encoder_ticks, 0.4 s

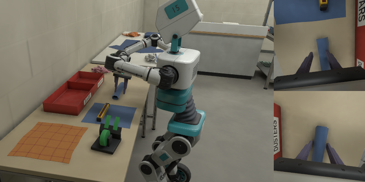R joints 105 26 -117 86 106 -71 -51, 512 -137 28, 0 0 -100, -97 -26 0, 60. L joints 98 7 -103 89 91 -79 8, 453 -22 44, 12 3 -99, 96 27 12, 54. Torso joints 292. Base. Camera -272 1360 770, 36 -84 -42, -91 -41 5
3238,2339,714,3025,3249,1244,1473,60,3167,2123,881,3065,3088,1145,2140,54,292,0,0,2048

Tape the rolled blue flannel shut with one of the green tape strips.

3238,2339,714,3026,3248,1245,1473,50,3167,2123,881,3065,3089,1145,2140,54,292,0,0,2048
